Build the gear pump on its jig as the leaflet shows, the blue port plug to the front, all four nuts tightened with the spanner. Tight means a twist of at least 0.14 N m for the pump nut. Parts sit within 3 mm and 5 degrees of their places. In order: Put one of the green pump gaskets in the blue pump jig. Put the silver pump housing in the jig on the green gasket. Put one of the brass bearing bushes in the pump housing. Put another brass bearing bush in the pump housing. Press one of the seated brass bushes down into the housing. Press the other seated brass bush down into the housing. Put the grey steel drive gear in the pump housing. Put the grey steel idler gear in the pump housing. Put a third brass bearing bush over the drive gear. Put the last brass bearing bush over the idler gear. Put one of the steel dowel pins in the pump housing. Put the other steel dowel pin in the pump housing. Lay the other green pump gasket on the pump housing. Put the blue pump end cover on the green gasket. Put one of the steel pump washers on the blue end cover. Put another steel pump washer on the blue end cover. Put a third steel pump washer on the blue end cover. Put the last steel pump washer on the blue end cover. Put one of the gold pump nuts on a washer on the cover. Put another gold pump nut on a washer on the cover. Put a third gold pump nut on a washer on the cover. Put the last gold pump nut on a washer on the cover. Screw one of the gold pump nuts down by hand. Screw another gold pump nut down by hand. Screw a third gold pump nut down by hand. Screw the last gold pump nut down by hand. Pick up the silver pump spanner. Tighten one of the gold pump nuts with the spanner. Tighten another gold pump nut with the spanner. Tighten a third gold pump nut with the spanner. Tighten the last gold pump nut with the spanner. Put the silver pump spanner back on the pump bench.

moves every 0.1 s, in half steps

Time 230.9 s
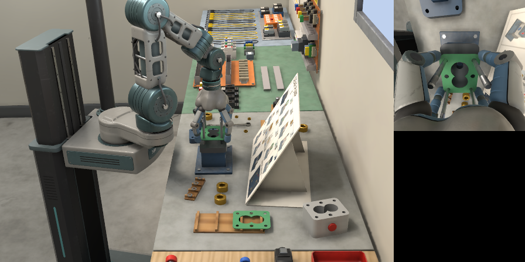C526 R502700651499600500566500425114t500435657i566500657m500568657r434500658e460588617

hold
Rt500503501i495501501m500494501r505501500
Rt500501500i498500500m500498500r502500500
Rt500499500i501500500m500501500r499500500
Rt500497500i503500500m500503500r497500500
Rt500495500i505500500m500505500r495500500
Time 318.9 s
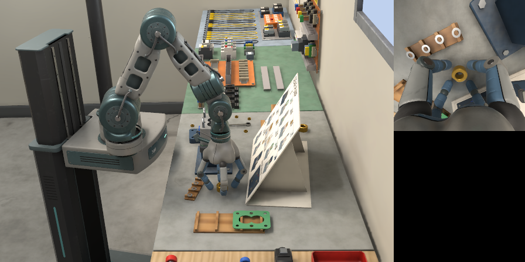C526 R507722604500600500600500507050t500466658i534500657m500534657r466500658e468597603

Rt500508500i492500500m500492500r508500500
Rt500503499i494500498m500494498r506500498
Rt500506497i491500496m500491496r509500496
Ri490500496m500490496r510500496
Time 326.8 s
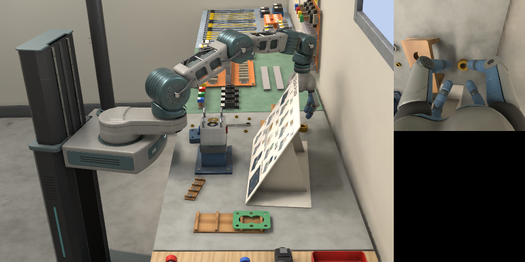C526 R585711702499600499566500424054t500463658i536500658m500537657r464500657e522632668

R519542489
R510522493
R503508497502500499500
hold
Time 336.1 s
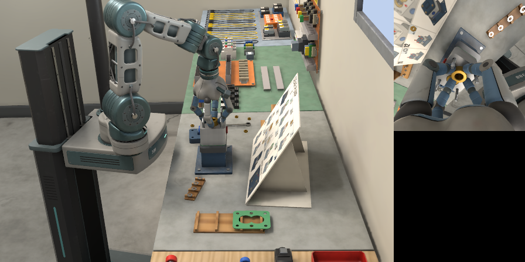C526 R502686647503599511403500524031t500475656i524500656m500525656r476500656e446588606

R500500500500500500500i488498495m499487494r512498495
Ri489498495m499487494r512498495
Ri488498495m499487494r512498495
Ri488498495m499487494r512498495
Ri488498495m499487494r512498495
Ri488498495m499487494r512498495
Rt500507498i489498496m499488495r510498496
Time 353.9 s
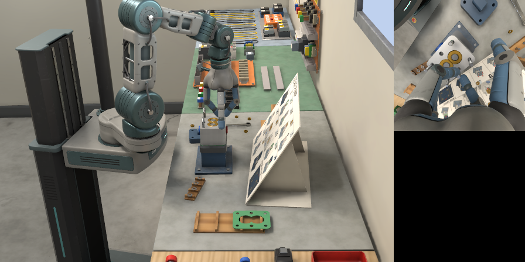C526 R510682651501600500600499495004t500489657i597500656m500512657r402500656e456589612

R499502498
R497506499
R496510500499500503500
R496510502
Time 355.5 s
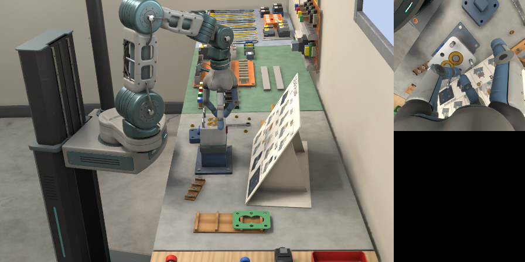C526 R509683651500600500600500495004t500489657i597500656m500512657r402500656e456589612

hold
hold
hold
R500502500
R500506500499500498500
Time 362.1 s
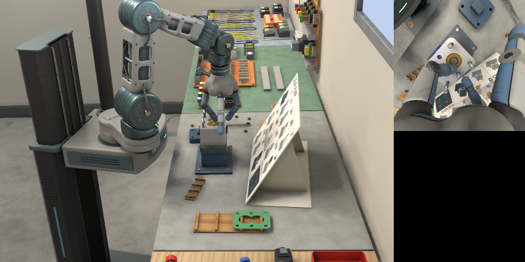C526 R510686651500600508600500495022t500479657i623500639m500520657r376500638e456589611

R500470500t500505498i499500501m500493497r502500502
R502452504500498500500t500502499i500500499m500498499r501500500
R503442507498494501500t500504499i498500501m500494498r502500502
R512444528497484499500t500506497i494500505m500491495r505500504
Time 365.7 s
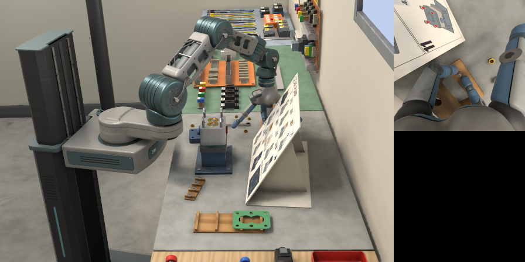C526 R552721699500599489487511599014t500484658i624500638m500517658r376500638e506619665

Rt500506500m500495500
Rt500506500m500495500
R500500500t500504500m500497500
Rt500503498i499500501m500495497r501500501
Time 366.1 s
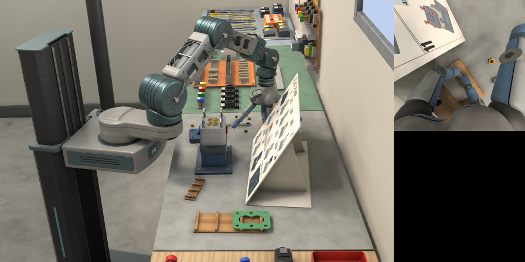C526 R552721699500599489487511599007t500488659i624500638m500514659r376500638e506619665

Rt500506496i497500503m500490494r504500503
Rt500508495i493500506m500486492r507500506
Ri493500506m500487493r507500506
Ri493500506m500487493r507500505
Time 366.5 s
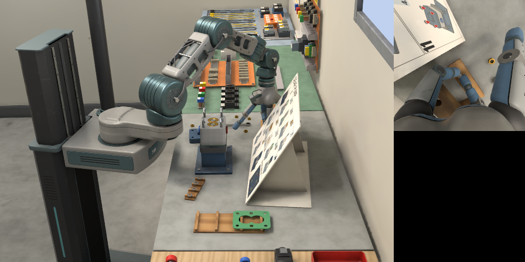C526 R552721699500599489487511599005t500489657i618500643m500513657r382500644e506619665

Rt500508496i493500505r507500505
Ri493500505r507500505
Ri493500505r507500505
R500496500i493500505r507500505
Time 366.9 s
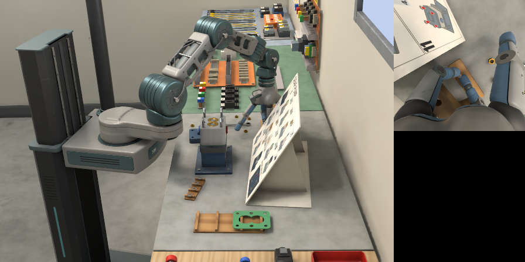C526 R553721699500599489487511599005t500489657i610500649m500513657r391500649e506619665

R500486500i493500504r507500504
R498476501i497500502r507500504
R498470501
R494460502i498500501r506500503
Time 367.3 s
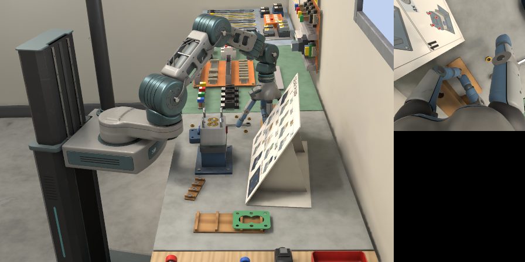C526 R552715699500599489487511599005t500489657i606500652m500513657r398500654e505617664

R492446501i499500500
R477428497
R459412489i498500501r503500501
R440404482i496500502
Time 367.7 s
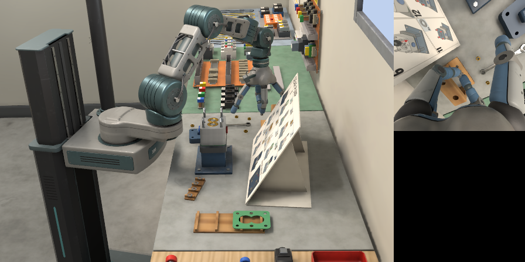C526 R546699698501599489487511599005t500489657i603500653m500513657r402500656e498608660

R423406478500502500500e434448448
R416416473500516500500
R419428467503536501500i497500501
R426440464503554501500
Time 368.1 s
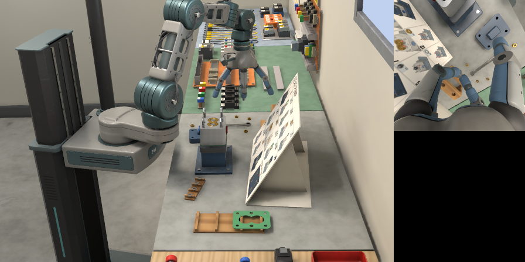C526 R529682692500600491505509599005t500489657i599500655m500513657r403500656e484598648

R433446459503564501500i497500501
R436450453503568501500
R442456446503570501500
R449460441503572503500
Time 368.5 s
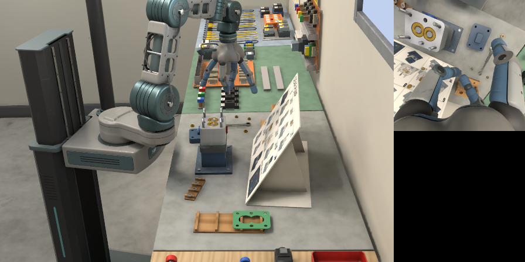C526 R516672681497600494552506585005t500489657i597500656m500513657r403500656e473591633

R454464437502572504500
R454468433502572504500
R455474430500570504500
R453482426500570504500
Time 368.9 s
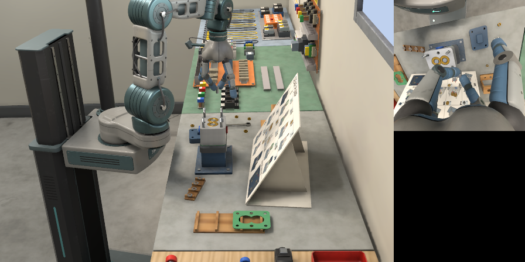C526 R506665667494600498588507548005t500489657i597500656m500513657r403500656e462589619

R450492424501570506500
R450508428501564506500
R456532438498558505500
R470554461498546505500
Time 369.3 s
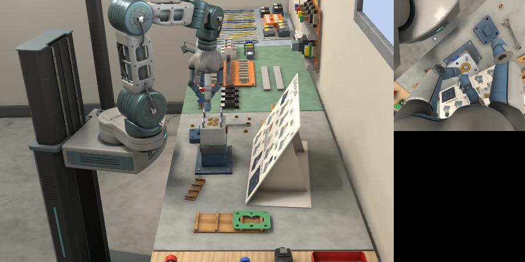C526 R496669653490600501599510504005t500489657i597500656m500513657r403500656e450588607

R485568480498530505500
R495564493499514503500
R499548498
R500528500
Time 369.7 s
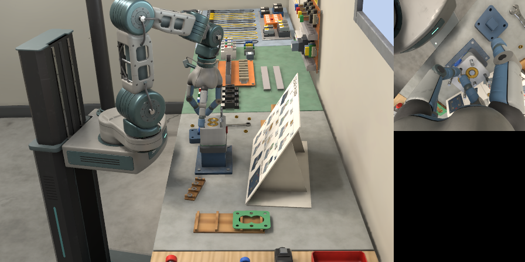C526 R494681652489599502599511494005t500489657i597500656m500513657r403500656e451588608

hold
hold
hold
R500500500
R500506500
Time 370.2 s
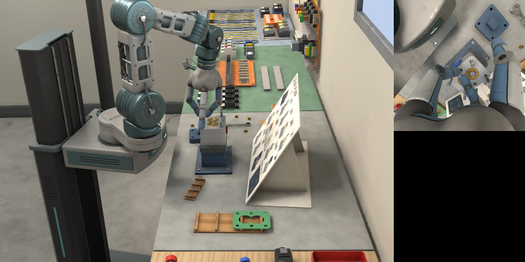C526 R495682652489599502599511495005t500489657i597500656m500513657r403500656e451588609

R500510500
R501510502
R503510501
R502512499
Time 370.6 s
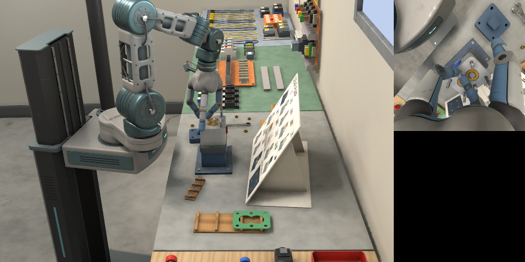C526 R495684652489599502599511495005t500489657i597500656m500513657r403500656e452588609

R500512500
R500510500
hold
hold
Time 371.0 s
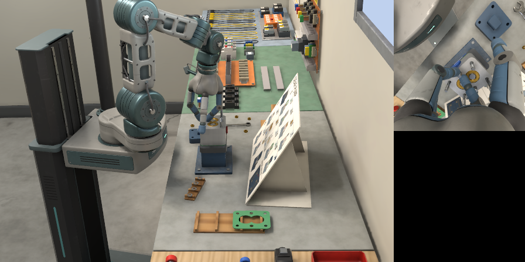C526 R495686652489599502599511495005t500489657i597500656m500513657r403500656e453588610

hold
Rt500504498m500491496
Rt500501500m500499500
Rt500498500m500502500
Rt500496500m500504500
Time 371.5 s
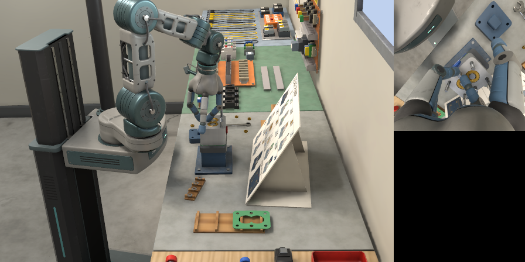C526 R495686652489599502599511495009t500488658i597500656m500515658r403500656e453588610

Rt500491499i505500498m500507499r495500498
Ri516500491r486500492
Rt500495500i518500489m500503500r485500491
Ri517500489r485500491
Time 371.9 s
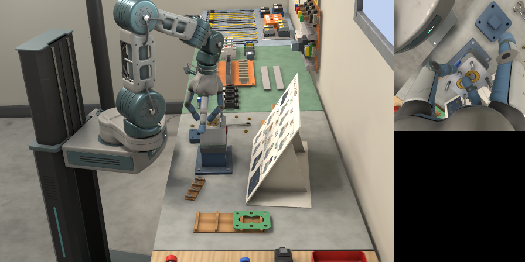C526 R495686652489599502599511495022t500480657i612500647m500521657r391500649e453588610

Ri512500491r488500492
Ri509500493r490500492
Rr492500493
Ri503500497
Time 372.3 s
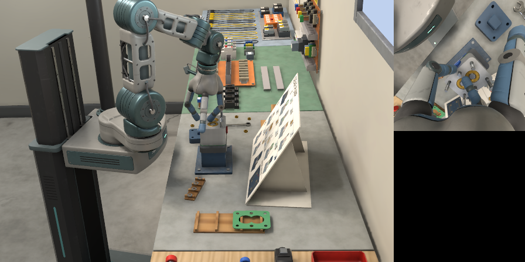C526 R495686652489599502599511495022t500479657i622500640m500520658r378500640e453588610

hold
R500492500
R500474500i501500499
R500458500
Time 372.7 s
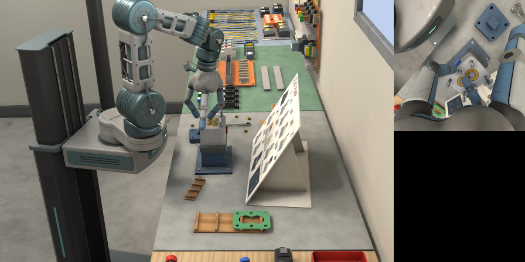C526 R495682652489599502599511495022t500479657i624500639m500520658r377500639e452588609

R497456499
R498466501
R500484500
hold
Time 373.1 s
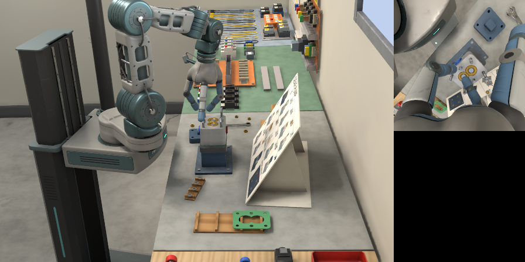C526 R495677652489599502599511495022t500479657i624500638m500520658r376500639e449588607

hold
R500500500t500498501i499500501m500502501
Rt500484505i494500505m500517505r506500505
Rt500458507i483500513m500542507r517500513
Rt500443502i475500516m500561501r525500516
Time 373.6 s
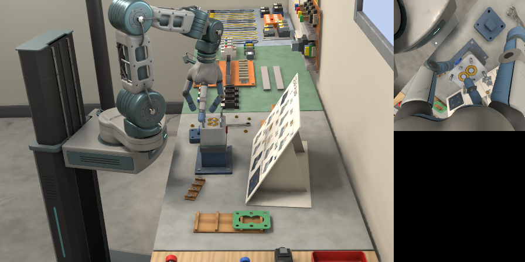C526 R495677652489599502599511495057t500461663i618500643m500537663r382500644e450588607

Rt500446495i476500514m500557495r524500514
Rr516500508
Rt500485495
hold
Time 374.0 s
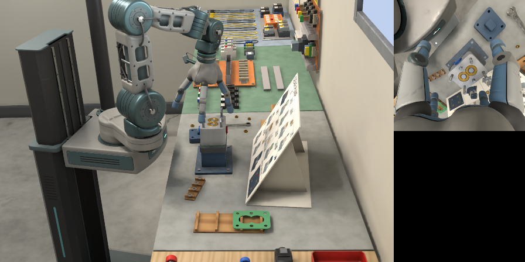C526 R495677652489599502599511495160t500408658i595500657m500591659r405500657e450588607

hold
R504494483t500509499i489500500m500491499r510500500
R505488465501496497500t500512500i487500500m500489499r513500500
R499480437501492497500t500511500i489500500m500490500r512500500
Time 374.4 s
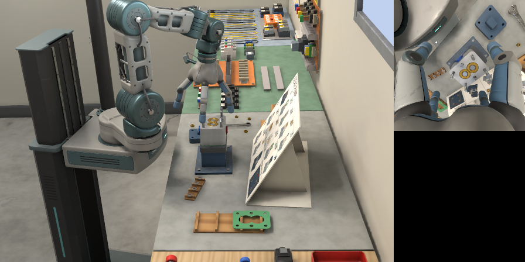C526 R495675648490599502599510496152t500415658i586500658m500586658r414500658e447588606

R490476415501488497500t500504500i493500500m500494500r507500500
R476476399501486497500t500504500i495500501m500495501r505500501
R462476392499486498500t500504500i496500500m500497500r504500500
R453478390499484498500m500497500
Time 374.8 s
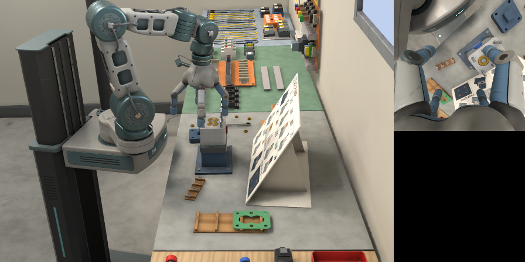C526 R491670628491600502599508506138t500422658i579500658m500579658r422500658e431589600

R448482389499484498500t500499500i501500500m500501500r498500500
R448486389499484498500t500503500i496500500m500496500r504500500
R453488390499482498500t500501500i499500500m500498500r501500500
R465490387499480498500t500503500i496500500m500496500r504500500
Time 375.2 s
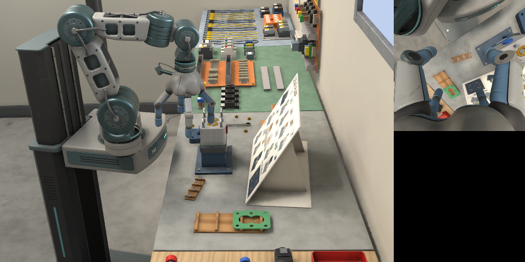C526 R480667604493600503598506519134t500424658i576500658m500577658r424500658e413591602

R479494385499480498500t500499500i501500500m500502500r499500500e487488516
R503500386497478497500m500500499e523484503
R529508390497476497500t500499500
R561516404497478497500
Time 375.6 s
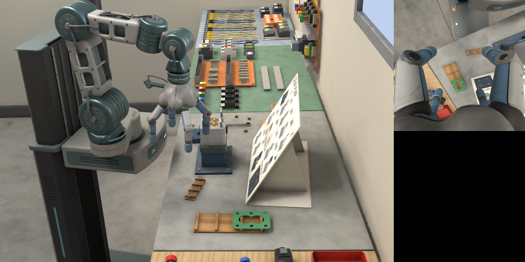C526 R480667580495600502594504535134t500423658i577500658m500576658r424500658e417588604

R582526417498480496500
R595536431498480494500
R603544445496482495500
R605554460497482497500
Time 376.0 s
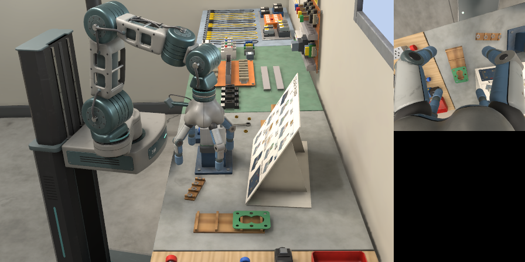C526 R499674564497600502588502548134t500423658i577500658m500576657r423500658e439589595

R604562468497484497500
R596574476498484496500
R589586484498484494500
R571598493498484494500
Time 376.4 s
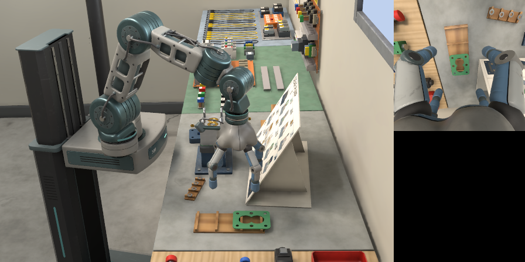C526 R518689559498600501581501559134t500423658i577500658m500576657r423500658e460595588

R554602499498486496500
R530596500498490496500e549538481
R514584503e530534485
R503562503
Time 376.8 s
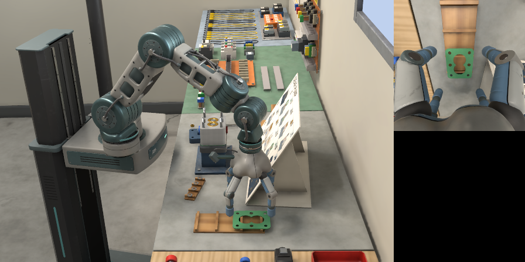C526 R526709558500600501576500565134t500423658i577500658m500576657r423500658e471604583

R502542504
R501522502
hold
hold
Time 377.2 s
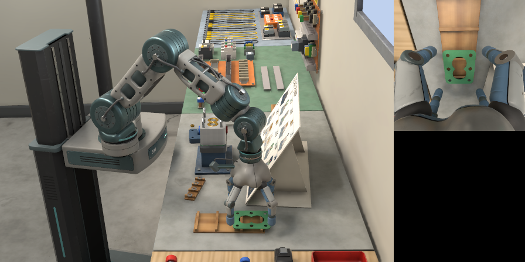C526 R526715558500600500576500565134t500423658i577500658m500576657r423500658e473606582

hold
R501518502
R503536501498498501500
R503542501
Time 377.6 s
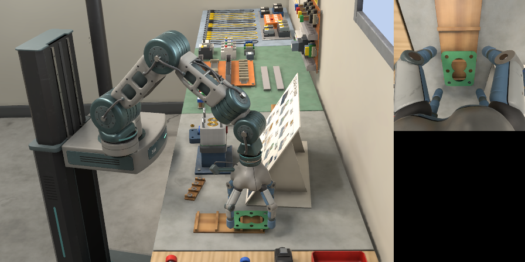C526 R526718559500600500576500565134t500423658i577500658m500576657r423500658e475607582

R502534499
R499518498
R500506500
hold
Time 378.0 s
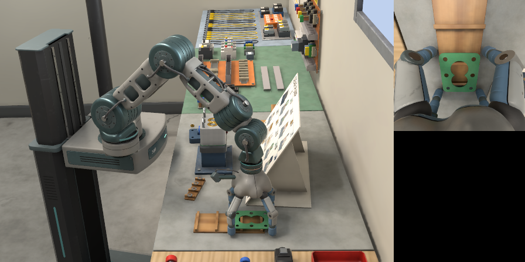C526 R526723558500600500576500565134t500423658i577500658m500576657r423500658e477609581

hold
Rt500504499i497500499m500494500r503500499
hold
Rt500505500i496500500m500494501r504500500
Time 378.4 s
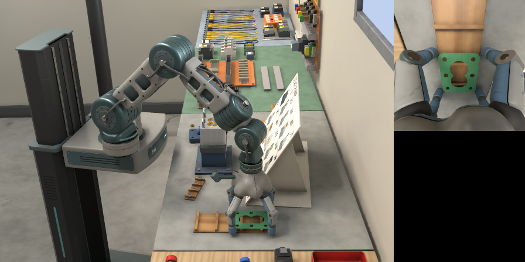C526 R526723559500600499576500565125t500427657i574500657m500571657r426500657e477609581

Rt500506500i495500500m500494500r505500500
Rt500506500i495500500m500495500r505500500
Rt500506500i495500500m500495500r505500500
Rt500506500i495500500m500495500r505500500
Rt500501500i495500500m500499500r505500500
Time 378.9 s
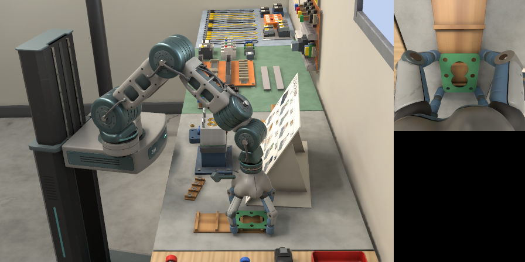C526 R526723559500600499576500565114t500434657i568500657m500567657r433500657e477609581

Ri495500500r505500500
Rt500501500i499500500r501500500
Rt500506500i495500500m500493500r505500500
Ri493500500m500492500r507500500
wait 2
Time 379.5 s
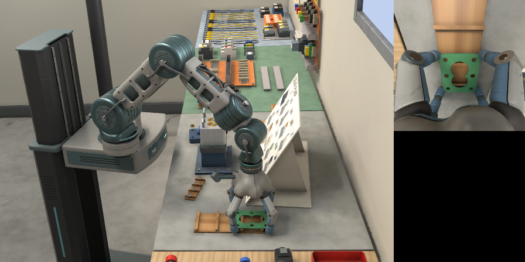C526 R526723559500600499576500565114t500434657i567500657m500567657r434500657e477609581

R500480500
R500458500
R498428501500502500500
R498406501500506500500
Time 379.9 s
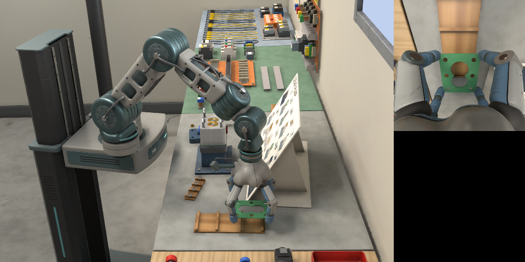C526 R526712559500600499577500564113t500434657i566500657m500567657r434500657e474605583

R495394504500522500500
R489392511501540502500
R481396521501552502500
R473404529500556500500
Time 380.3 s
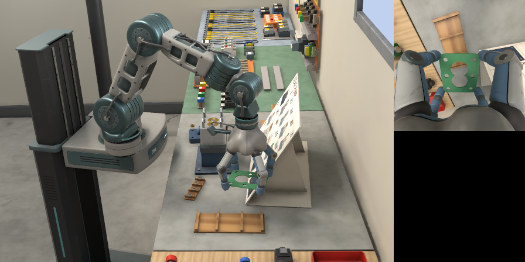C526 R523689562500600499592500538113t500434657i566500657m500567657r434500657e464596588

R467414540502558499500
R465422550503560501500
R462432560501562502500e441482530
R460440569501562502500
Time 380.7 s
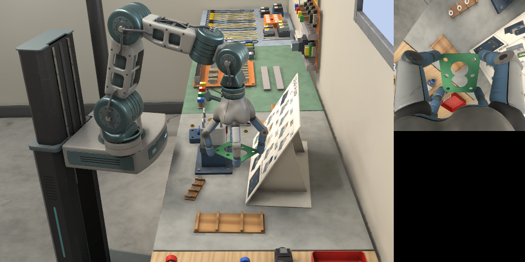C526 R515673573500600499600500494113t500434657i566500657m500567657r434500657e451590596

R459450576503562501500
R465460585503562501500
R470470591501560502500
R472476597501560502500
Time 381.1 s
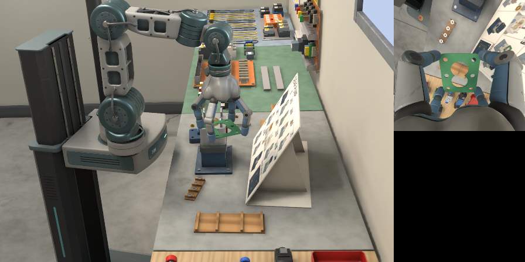C526 R508665591500600499587499451113t500434657i566500657m500567657r434500657e438588602

R479484603503556501500
R484492609503550501500
R490500618503534501500
R494506624501518502500
